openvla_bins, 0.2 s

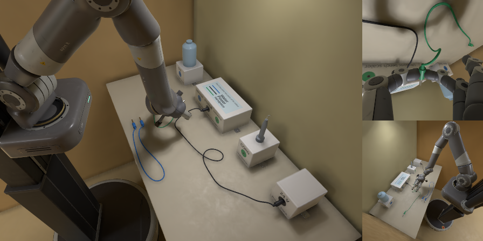R -14 -60 1029, 18 1 98, -77 -61 15, 6, tips 0 -17 158, 30 94 176, 0 13 160, -30 95 177. Base. Camera 816, -3 -69 -72

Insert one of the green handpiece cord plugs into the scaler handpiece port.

141 149 116 138 119 155 0 128 127 129 128 128 129 128 129 129 128 128 128 128 128 128
